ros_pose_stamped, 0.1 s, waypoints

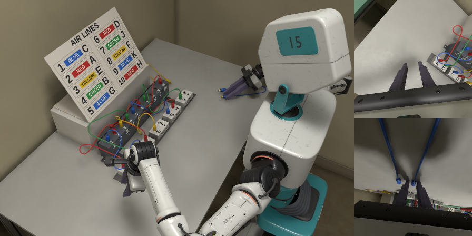R 392 -369 17, 57 51 -64, -67 74 -1, 23. L 448 376 157, 34 0 -94, 67 -70 25, 36. Base. Camera -19 857 1173, 34 -60 -72, -87 -50 1
right_pose: {position: {x: 0.3923, y: -0.3687, z: 0.0169}, orientation: {x: -0.326, y: 0.845, z: 0.149, w: 0.398}}
right_gripper: {position: 0.0231}
left_pose: {position: {x: 0.4484, y: 0.3755, z: 0.1574}, orientation: {x: 0.907, y: 0.383, z: 0.161, w: 0.067}}
left_gripper: {position: 0.0355}
base: {forward: 0.0000, left: 0.0000, turn_left: 0.000}

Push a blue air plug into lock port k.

right_pose: {position: {x: 0.3925, y: -0.3687, z: 0.0141}, orientation: {x: -0.325, y: 0.845, z: 0.148, w: 0.397}}
right_gripper: {position: 0.0002}
left_pose: {position: {x: 0.4479, y: 0.3753, z: 0.1572}, orientation: {x: 0.909, y: 0.378, z: 0.164, w: 0.067}}
base: {forward: -0.0002, left: 0.0001, turn_left: 0.000}
